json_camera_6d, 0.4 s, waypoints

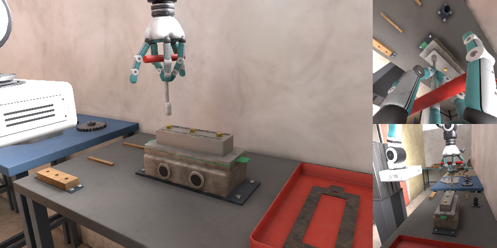R -53 -130 753, 4 96 26, 73 15 -67, 3, tips 0 -10 147, 89 -29 145, 5 7 147, -6 8 147, -89 -29 145. Camera 350, -4 -96 -27
{"arm": {"position": [-0.053, -0.130, 0.753], "rotation": [0.687, -0.219, 0.692, 0.725, 0.151, -0.672], "gripper": 0.003, "thumb": [0.000, -0.010, 0.147], "index": [0.089, -0.029, 0.145], "middle": [0.005, 0.007, 0.147], "ring": [-0.006, 0.008, 0.147], "little": [-0.089, -0.029, 0.145]}}

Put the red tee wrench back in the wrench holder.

{"arm": {"position": [-0.050, -0.142, 0.797], "rotation": [0.085, -0.271, 0.959, 0.995, -0.020, -0.094], "gripper": 0.006, "thumb": [0.000, 0.011, 0.132], "index": [0.089, -0.029, 0.145], "middle": [-0.006, -0.010, 0.135], "ring": [0.005, -0.007, 0.134], "little": [-0.089, -0.028, 0.145]}}
